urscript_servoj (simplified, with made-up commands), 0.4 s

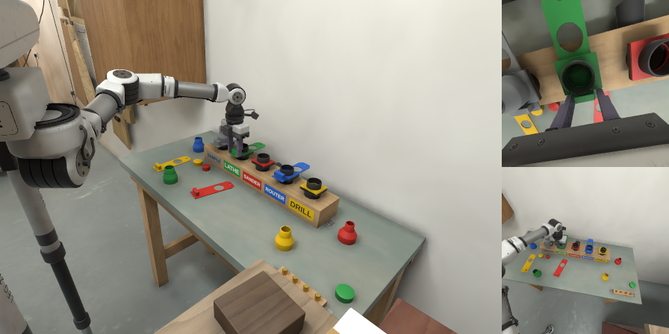R joints -72 101 102 77 77 80 -26, 739 345 109, 1 0 -100, 39 -92 0, 41. Torso joints 642. Base. Camera 416 -662 640, 32 81 -49, 94 -35 3
servoj([-1.2649, 1.7602, 1.7828, 1.3525, 1.3388, 1.4025, -0.4456])
rq_move(161)
set_torso([0.642])
set_base([0.000, 0.000, 0.0000])

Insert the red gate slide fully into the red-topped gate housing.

servoj([-1.3273, 1.8162, 1.7400, 1.4508, 1.3058, 1.4298, -0.4555])
rq_move(128)
